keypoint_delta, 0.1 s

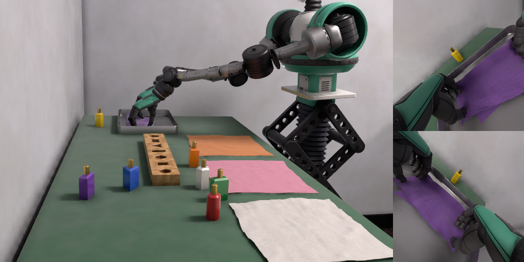R -205 350 1644, -1 100 -4, -93 -2 -36, 26, tips 15 25 124, 21 66 126, 4 66 125, -12 68 121, -27 69 109. L -196 350 1445, -4 100 2, 99 3 12, 31, tips 14 -23 124, 21 -70 125, 4 -68 125, -13 -68 122, -28 -70 109. Base. Camera 370, 1 24 97, 100 -5 0

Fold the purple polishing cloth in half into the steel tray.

R500502500492500498508500504t500504500i500494500m500495500r500496500l500495500 L500502500492500498506500500t500496500i500504500m500505500r500505500l501505500
